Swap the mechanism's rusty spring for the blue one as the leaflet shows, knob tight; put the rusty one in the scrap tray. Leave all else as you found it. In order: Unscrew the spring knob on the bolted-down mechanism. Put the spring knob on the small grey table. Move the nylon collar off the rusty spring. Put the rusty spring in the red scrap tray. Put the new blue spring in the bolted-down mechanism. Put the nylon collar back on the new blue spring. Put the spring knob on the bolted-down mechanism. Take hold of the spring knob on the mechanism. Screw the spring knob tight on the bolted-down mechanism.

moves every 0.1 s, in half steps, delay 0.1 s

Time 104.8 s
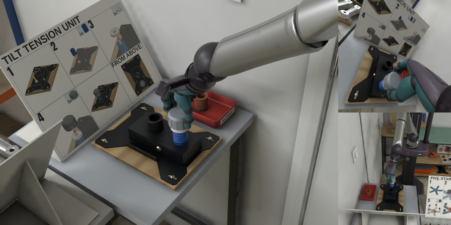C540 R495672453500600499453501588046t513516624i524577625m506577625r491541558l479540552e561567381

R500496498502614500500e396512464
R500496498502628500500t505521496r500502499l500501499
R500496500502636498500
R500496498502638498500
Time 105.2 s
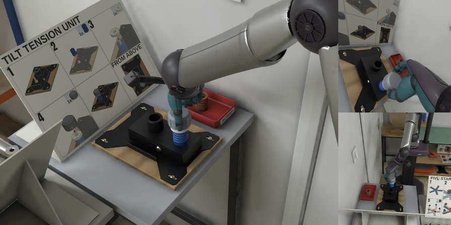C540 R495672453499600499517501599046t515516624i524577625m506577625r490542556l478541551e543568373

R500496498502640498500e412574539
R498496498500618498500
R498496498500574498500
hold
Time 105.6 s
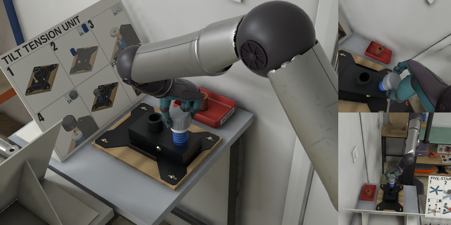C540 R495672453499600500583500556046t515515624i524577625m506577625r490543556l478542550e528578378

hold
R500496500500502500500
hold
Rt502512498i499494499m500495499
R500496500500496500500t500501500i500499500m500499500
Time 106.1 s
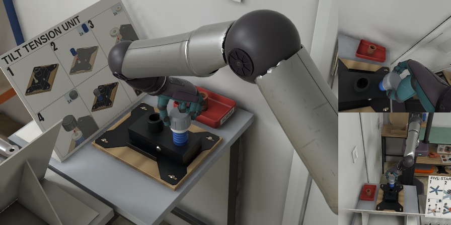C540 R495672453500600500590500544046t515516624i524577625m506577625r490543556l478542550e526581380

R500496500500484500500t500498500i500502500m500502500
R500496500500468500500t500496500i500504500m500504500
R500498500500442500500t500494500i500507500m500507500r500499502l500499501
R502498500500408500500t500495500i500505500r500498504l501498505
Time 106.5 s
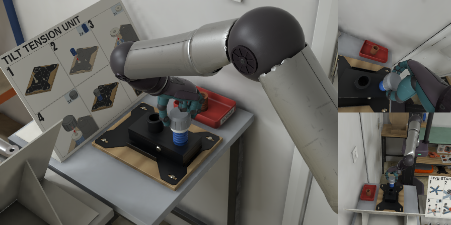C540 R495672453500600500584500554053t515512624i524580625m506580625r490543556l478542550e527580379

R502498500500382500500t500498500r500497505l500499504
R502498498500366500500m500501500r500499506l501498504e587440475
R502498496502366500500l500499504
R502498496502370502500r500500504l501499504
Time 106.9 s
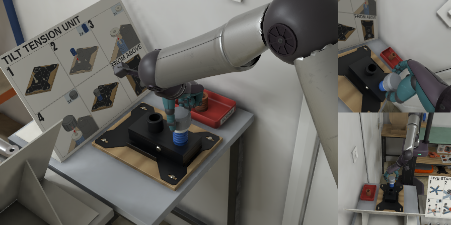C540 R495672453500600499530501595060t515509624i524584625m506585625r490540562l478539555e537570374

R502500496500378502500l500501503
R502500498500390502500r500500502l500500502
R502500502500402502500l500500501
R502498502502410502500r500500501e645540590
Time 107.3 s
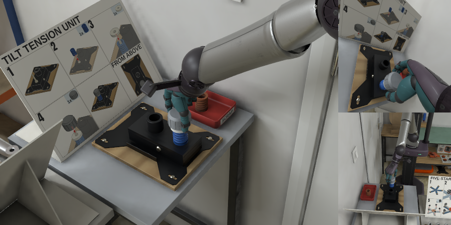C540 R495673453501600499460501592060t515509624i524584625m506585625r490540565l478539559e554566377

R502498502500410502500
R502494502500406502500
R502492502500400502500
R502490502500390504500
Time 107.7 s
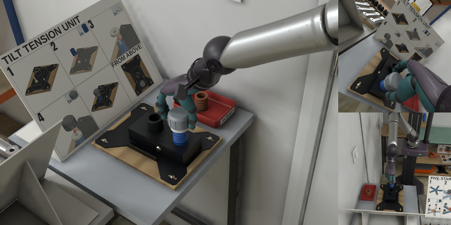C540 R495673452502600500418502557060t515509624i524584625m506585625r490540566l478539559e579576393

R502492502498378504500
R504494502498370502500
R504498500496364502500
R504500496496360500500e417620563
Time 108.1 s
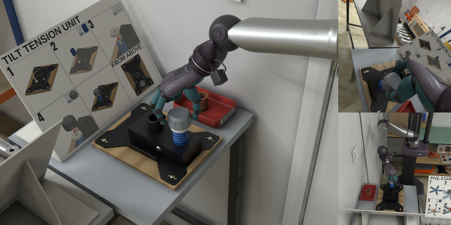C540 R495672453501600502401501488060t515509624i524584625m506585625r490540566l478539559e595603411

R504500496496368500500
R502500494496406500500
hold
R504498496498484500500
